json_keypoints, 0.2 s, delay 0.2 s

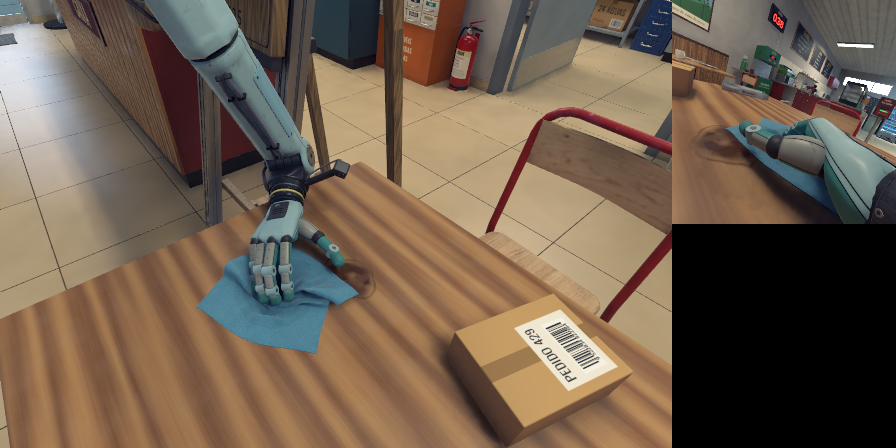R 311 549 729, 20 58 -79, 73 45 51, 40, tips 92 48 93, 22 97 125, 5 108 125, -12 111 120, -29 99 105. Camera 512 894 1213, -47 -58 -67, -78 62 1
{"arm": {"points": [286.9, 479.0, 823.3, 288.7, 535.8, 713.4, 332.5, 562.5, 744.2], "thumb": [91.6, 47.6, 92.7], "index": [21.6, 97.1, 125.0], "middle": [5.0, 107.7, 124.8], "ring": [-11.6, 111.0, 120.1], "little": [-28.5, 99.0, 104.8]}}

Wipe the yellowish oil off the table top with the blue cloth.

{"arm": {"points": [383.4, 530.1, 818.4, 393.3, 587.3, 709.5, 438.3, 607.5, 739.5], "thumb": [91.6, 48.6, 92.7], "index": [21.0, 96.2, 125.2], "middle": [3.9, 106.3, 125.3], "ring": [-12.6, 109.7, 120.6], "little": [-28.2, 99.3, 105.2]}}
